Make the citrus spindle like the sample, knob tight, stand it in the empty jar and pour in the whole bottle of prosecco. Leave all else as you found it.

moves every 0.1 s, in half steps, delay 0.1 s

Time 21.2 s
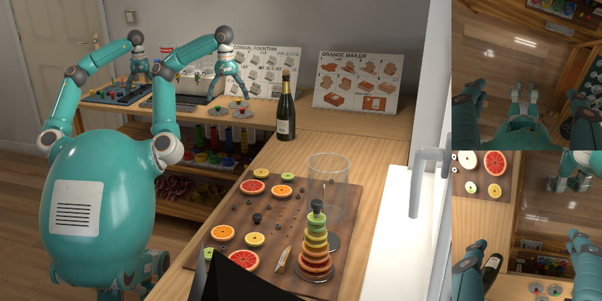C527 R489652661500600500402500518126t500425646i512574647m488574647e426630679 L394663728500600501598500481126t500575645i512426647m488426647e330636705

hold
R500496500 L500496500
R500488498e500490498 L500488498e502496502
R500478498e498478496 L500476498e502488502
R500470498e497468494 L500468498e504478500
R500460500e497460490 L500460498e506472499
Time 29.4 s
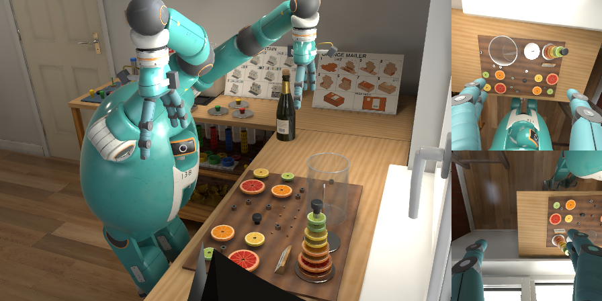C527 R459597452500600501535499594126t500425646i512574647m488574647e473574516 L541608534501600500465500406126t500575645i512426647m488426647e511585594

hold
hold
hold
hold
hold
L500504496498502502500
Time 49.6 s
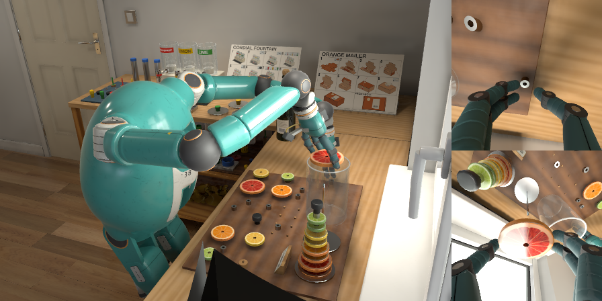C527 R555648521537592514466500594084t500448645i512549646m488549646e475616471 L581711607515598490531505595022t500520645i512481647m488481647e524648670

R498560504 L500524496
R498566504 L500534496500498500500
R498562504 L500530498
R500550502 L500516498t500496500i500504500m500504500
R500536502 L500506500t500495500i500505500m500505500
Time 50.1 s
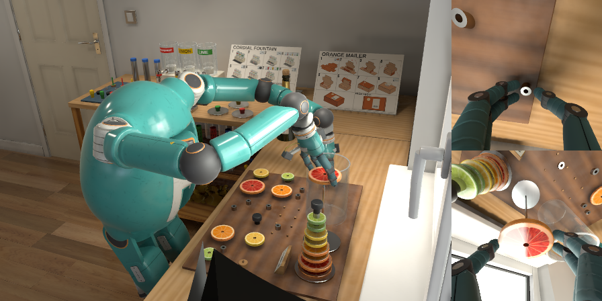C527 R555664522537592514466500594084t500448645i512549646m488549646e475624469 L581717606515598490530505595022t500520645i512481647m488481647e524651669

R498530500
R498538500502500498500 Lt500495500i500505500m500505500
R500552500502500496500 Lt500495500i500505500m500505500
R500570500503500494500 Lt500495500i500505500m500505500
R500582500503500494500 Lt500499500i500501500m500501500
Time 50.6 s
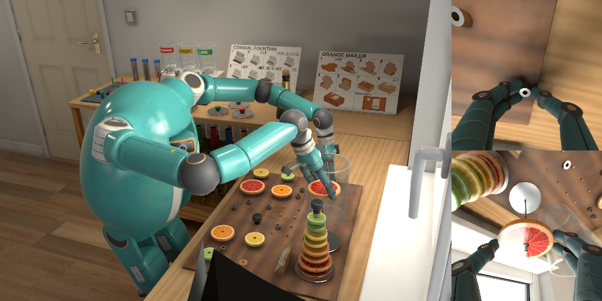C527 R555675522538591515466499594084t500448645i512549646m488549646e474630468 L581717606515598490530505595011t500514646i512486647m488486647e524651669

R498592500e491544493 Lt500497498i500502498m500503498
R500596500e494544499 Li500502499
R500598500e496550504
R500598500e495552508 Lm500503499
R500582500e495542508
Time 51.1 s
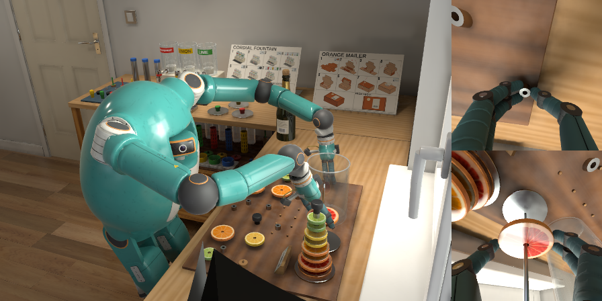C527 R555700522541590516466499594084t500448645i512549646m488549646e472643467 L581718606515598490530505595010t500514645i512486646m488487646e524651669

R500562500t500503500m500497500
R498538500t500501500i500499500m500499500
R500518500t500499500i500501500m500501500
R500506500t500498500i500502500m500502500
Rt500497500i500504500m500504500
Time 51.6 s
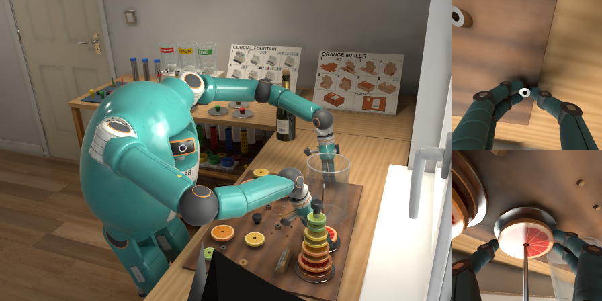C527 R555714522541590516466499594085t500447645i512549646m488550646e472651469 L581718606515598490530505595010t500514645i512487646m488487646e524651669

Rt500495500i500505500m500505500
Rt500493500i500509500m500508500
Rt500495500i500507500
hold
hold
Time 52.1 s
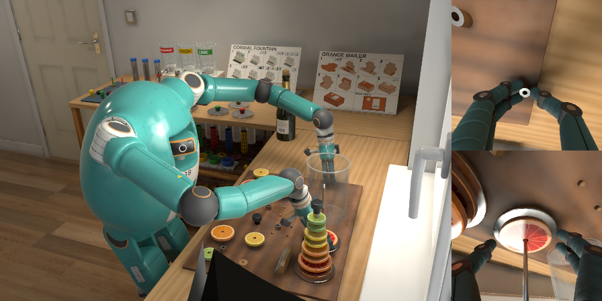C527 R555715522541590516466499594100t500440645i512557647m488557646e472651469 L581718606515598490530505595010t500514645i512487646m488487646e524651669

hold
R500496500 L500496500
R500492500 L500488500
R492486505 L498466498
R479482512 L496442496
R463480535 L493418485e506458503
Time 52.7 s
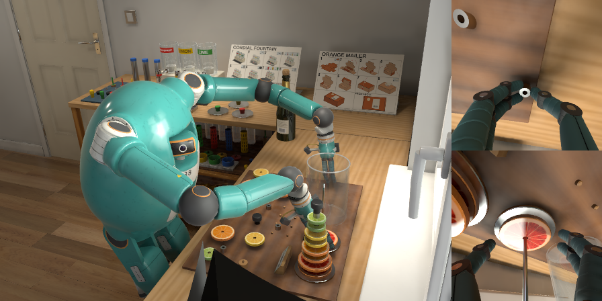C527 R554713522541590515466499594102t500440645i512559647m488559646e471650468 L580714606515598490530505595010t500514645i512486647m488487646e524650669

R449482558500498500500t500501500 L490404475e510454497
R443484577500494500500 L487400465e513458487
R440490587500488502500 L482404456e516464477
R442488591500484502500 L483404444e519464467
R442494593500482502500 L481412438e522468456
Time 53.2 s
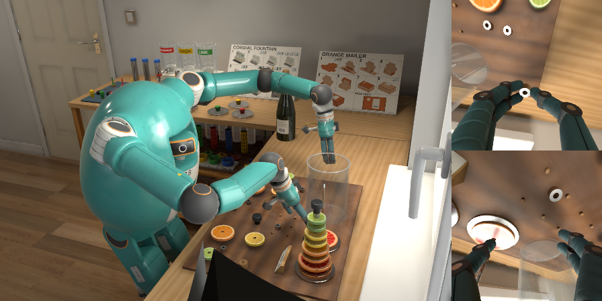C527 R541708539540590517462499592101t500441645i512559647m488559646e473649469 L577689599516598490530505595010t500514645i512486647m488487646e527639667

R446494594500480502500 L478418430e523470448
R448494594500478502500 L478422424e521468440
R448500596500478502500 L477432420
R449498598500480502500 L475436414498502500500
R447498598500480502500e534502567 L474444407
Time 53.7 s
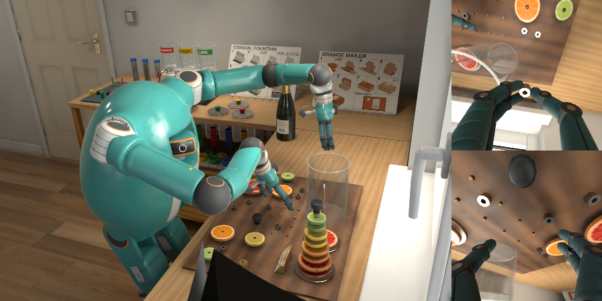C527 R526707565535591524445499584101t500441645i512559647m488559646e480651481 L571668580515598490530505595010t500514645i512486647m488487646e533630652

R448500596500482502500 L474452405
R450502594500486502500 L474462401
R452500590500488502500 L473470397
R459502577 L473480395
R469504562 L473490393
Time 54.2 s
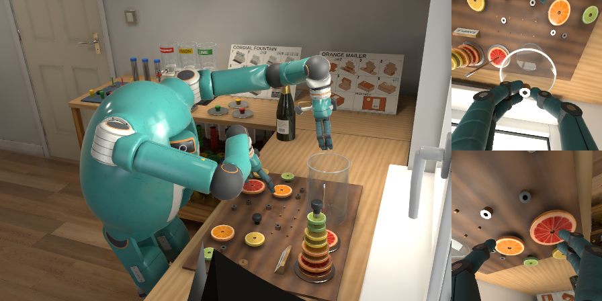C527 R512707591529591528433499574101t500441645i512559647m488559646e488653500 L563655554515598490531505595010t500514645i512486647m488487646e535624628

R481504538 L475504393
R490502517 L476514400e476490410
L481522418
L485524439
L491522463
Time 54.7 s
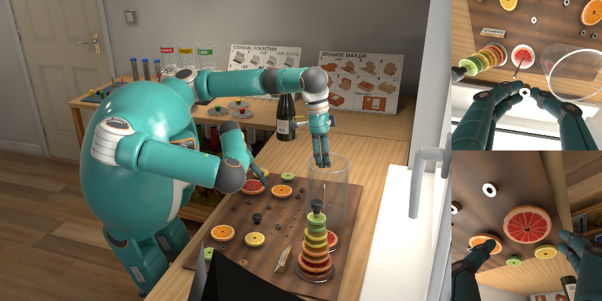C527 R507708600529591528433499574101t500441645i512559647m488559646e489654509 L556657527515598490531505595010t500514645i512486647m488487646e529621603

R500500502 L497510484
L500504496
hold
L500500500
hold
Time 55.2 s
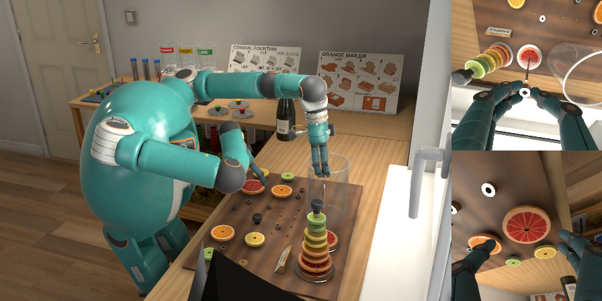C527 R507708600529591528433498574101t500441645i512559647m488559646e489655509 L555660522515598489531505595010t500514645i512486647m488487646e528622598

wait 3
R500502498 L500504500
R498506498 L500510500
R496518498 L502520498
R496526500498498500500e500506502 L502528498
R498530500 L500528498
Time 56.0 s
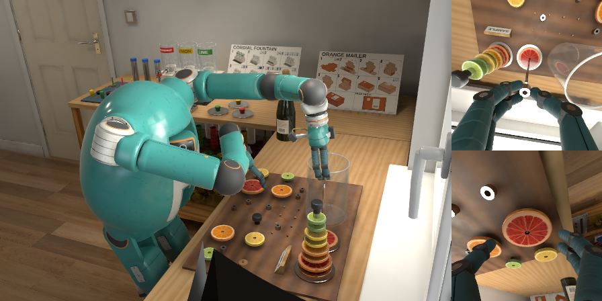C527 R507710600529592528433499574101t500441645i512559647m488559646e489656509 L555663522515598489531505595010t500514645i512486647m488487646e528624598

R500528500 L500520500
R500520498 L500518500i500503498
R498512500500500502500t500504500i500496500m500495500 L500524502498500498500
Rt500505500i500495500 L498540502495500494500
Ri500495500m500494500 L500556502493498491500
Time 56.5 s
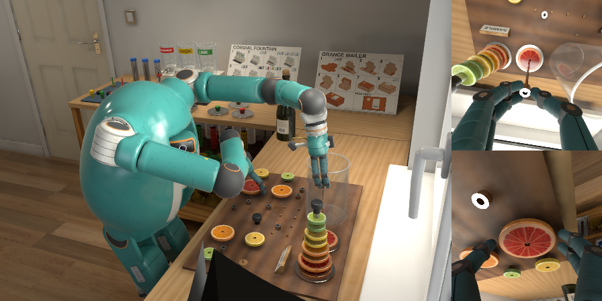C527 R507716600528592528432499573098t500442645i512557647m488557646e488658509 L555669521517598488531506595010t500514645i512487646m488487646e529628599

R500500500i500495500m500494500 L498572502493498489500
Rt500502500i500495500m500494500 L498582500491498489500e508546529
Ri500495500m500494500 L498592500
Rt500503500i500495500m500499500 L500596500498500498500
Rt500498500i500495500 L500598500
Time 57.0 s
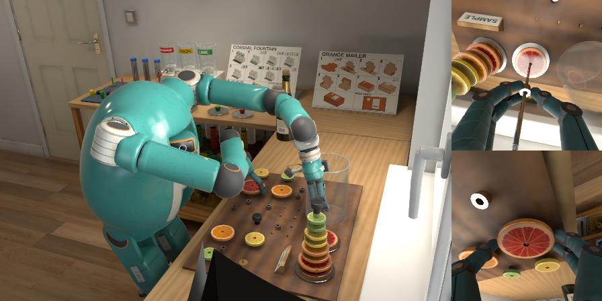C527 R507716600528592528432499573087t500446645i512550646m488550646e488658509 L555691522524596483530510595010t500514645i512487646m488487646e531640606

Ri500495500 L500592500i500501500
Rt500504501i500498500m500496500 L500576502
Ri500498501 L500558500t500498499m500502499
Rt500506500i500497500m500495500 L500536500t500499500i500501500m500501500
Rt500505500i500496500 L500518500t500501500i500500499m500499500
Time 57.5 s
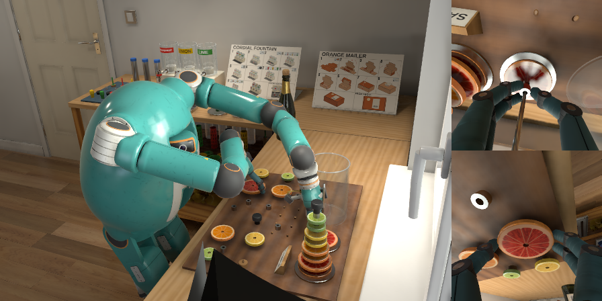C527 R507716600528592528432499573086t500446645i512549647m488549646e488658509 L555712521524595483530510595010t500514645i512487646m488487646e528652606

Lt500502500i500498500m500498500
L500502500t500504500i500496500m500496500
Lt500504500i500495500m500495500
Lt500504500i500497500
Lt500503500i500498500
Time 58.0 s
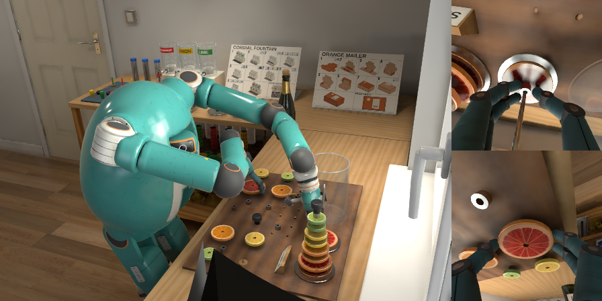C527 R507716600528592528432499573084t500447645i512548647m488549646e488658509 L555713521524595482530510595018t500518645i512483646m488483647e528653606

L500498500
L500494500t500502500
L492488499t500501500
L480484500i500499501
L459484505
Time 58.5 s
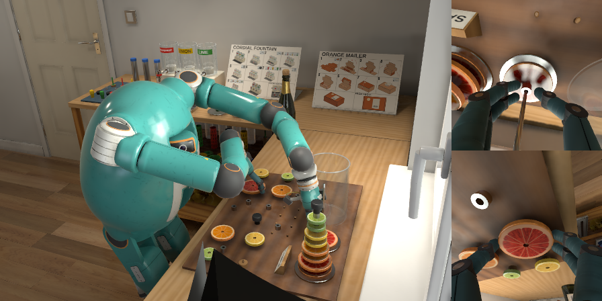C527 R507716600528592528432499573083t500448645i512548646m488549646e488658509 L554711521524595482530510595022t500521645i512482646m488481647e528652606

L439484513i500499501e508494521
L436486539e513494541
L448486568502500502500
L470488592503500506500
L487488603503500506500
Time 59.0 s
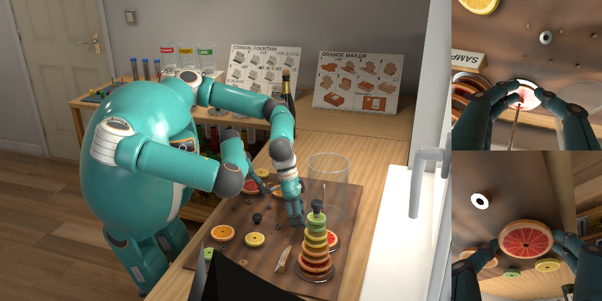C527 R507716600528592528432499573083t500448645i512547646m488549646e488658509 L540707532524596483530510595023t500521645i512481647m488481647e531651615

L501486608505502506500
L509486607505502506500
R500496500 L515488606505500506500
R500490500 L519492606503500506500
R505472492 L523494606504500504500
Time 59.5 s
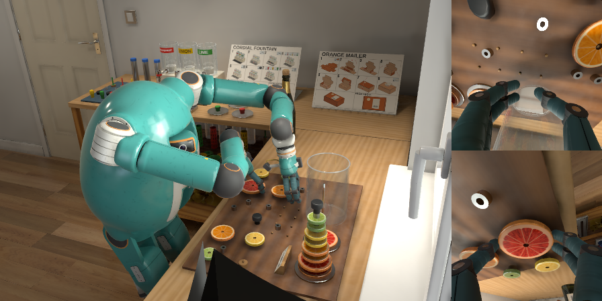C527 R507715600528592528432499573083t500448645i512547646m488549646e488658509 L542704561519597486530508595023t500521645i512481647m488481647e533649642

R510454483 L527498605504500504500
R519436464 L529506601504500504500e475474584
R529426446500504500500 L530514595504500504500
R536424433500508500500 L528524577
R538426429498510500500e493446439 L521530556
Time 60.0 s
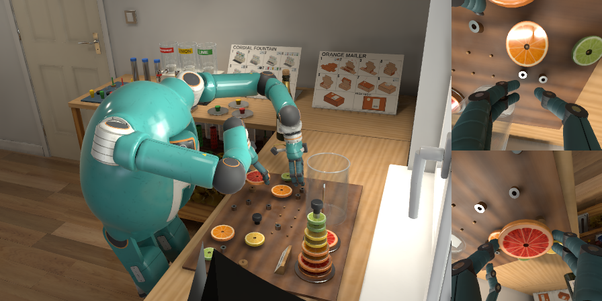C527 R511700590529592527434499575083t500448645i512547646m488548646e489650502 L549705588515598489530506595023t500521645i512481647m488481647e526643667

R541430425498512500500 L511528533
R543432423500514500500 L505516514
R543438421500514500500 L500508504
R545438420500514500500 L500502500
R547442418500516500500
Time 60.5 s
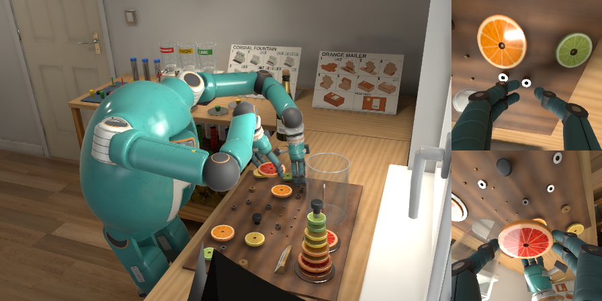C527 R522682570532592523443499582083t500448645i512547646m488548646e485638486 L552710594515598489530506595023t500521645i512481647m488481647e523643673

R549446418500516500500
R551450418498514500500
R553454416498514500500
R557458415500514500500
R559464415500512500500
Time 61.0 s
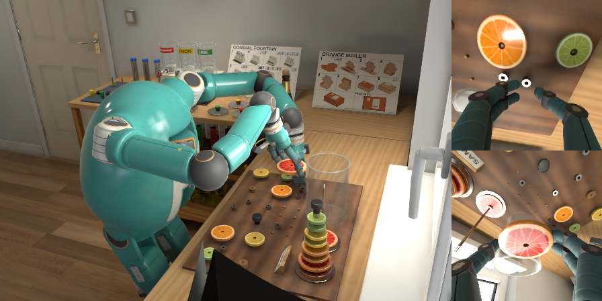C527 R536668547535592518454499589083t500448645i512547646m488548646e479630474 L552710594515598489530506595023t500521645i512481647m488481647e523644673

R561474415500510500500
R563482417500508498500
R556496429
R547508446
R531512467
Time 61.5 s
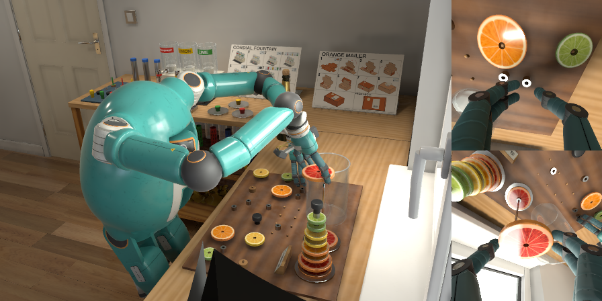C527 R552663525536592517460499592083t500448645i512547646m488548646e475628469 L552710594515598489530506595023t500521645i512481647m488481647e523644673

R513508483
R504504494
hold
hold
hold
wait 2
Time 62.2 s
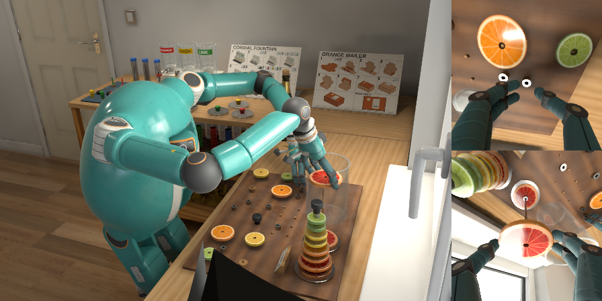C527 R555665522537592516460499592083t500448645i512547646m488548646e475629469 L552710594515598489530506595023t500521645i512481647m488481647e523644673

hold
R498504500 L500506500
R496508500 L500514500
R496516500 L500526500500502500500
R498522500 L500534498
R498530500 L500530500
R498536500 L500518500t500496500i500505500m500504500
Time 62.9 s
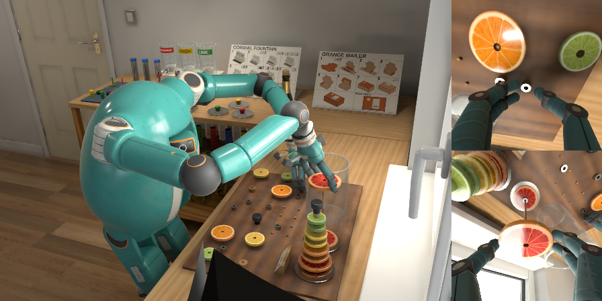C527 R554668522537592516460499592083t500448645i512547646m488548646e475631469 L552715594515598489531506595023t500521645i512481647m488481647e523646672

R500554500502500496500 L500508500t500495500i500506500m500505500
R500574500503500494500 Lm500505500
R498588498503500494500e487544489 L500502500502500500500t500495500i500506500m500505500
R498596500502500496500 Lt500495500i500506500m500505500
R500600500 L500502502t500495500i500506500m500505500
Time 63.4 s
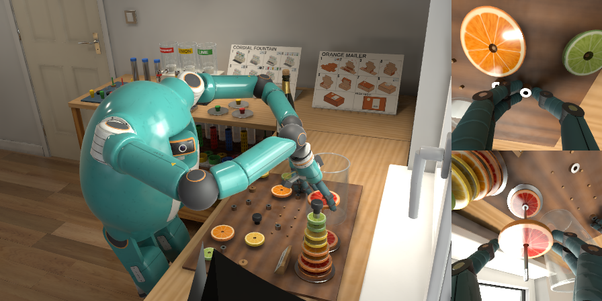C527 R554685522539590518461499592083t500448645i512547646m488548646e472640467 L552718594515598489531506595013t500516645i512486647m488486647e523647672

R500600500 Lt500499500i500502500m500501500
R500586500 Lt500497498i500504498m500503498
R500568500t500502500i500498500
R500540500t500501500i500499500m500499500 Lt500495498i500505498m500505498
R500520502t500499500i500501500m500501500 Lm500504499
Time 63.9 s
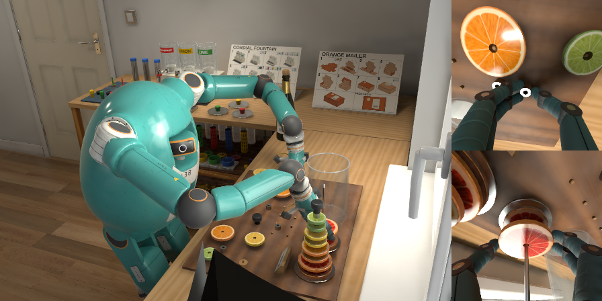C527 R554709521540590518461499592083t500448645i512547646m488548646e470652468 L552718594515598489531506595010t500514645i512488647m488488647e523647672

Rt500498500i500502500m500503500
R500502500t500497500i500504500m500504500
Rt500495500i500505500m500505500
Rt500492500i500510500m500509500
Rt500495500
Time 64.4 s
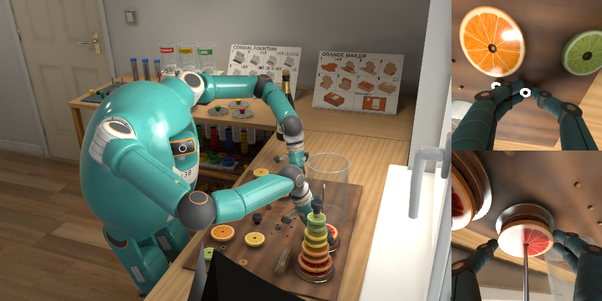C527 R554711522540590518461499592090t500444645i512551647m488552646e470654468 L552718594515598489531506595009t500514645i512488647m488488647e523647672

Rt500498500m500505500
hold
L500500500
R500496500 L500496500
R496492500 L498486498
R488484497 L495464494
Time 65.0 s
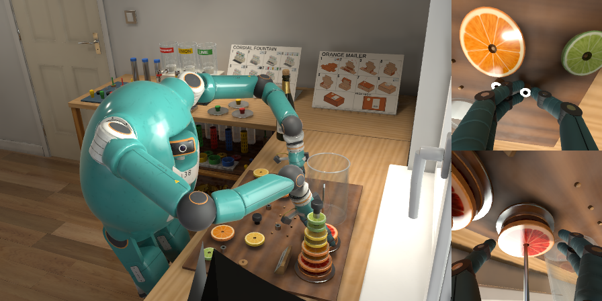C527 R554711522540590518461499592101t500440645i512559647m488559646e470654468 L552717594515598490531505595009t500514646i512488647m488488647e523647672

R472478498 L487444487
R446474503500494500500 L478428474
R423476505498486500500t500508500i500495500m500494500e463480459 L471418459
R417480509498476502500 L470414447
R419484511498466502500i500495500 L475414442
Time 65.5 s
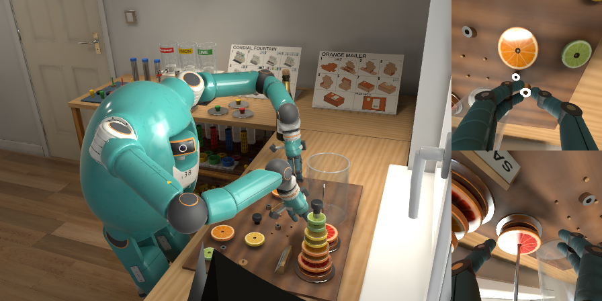C527 R543705522540590519456500590100t500441645i512558647m488558646e464650461 L547702589515598489531505595009t500514646i512488647m488488647e525641669

R425490512498462504500t500502500i500495500m500495500 L481418436
R431492512498462504500i500495500m500496500 L486420431e528466432
R437494513498462504500 L490424425e527464424
R439496511498462504500t500502500 L495426423
R439498511498462504500t500501500i500497500m500497500 L499430420
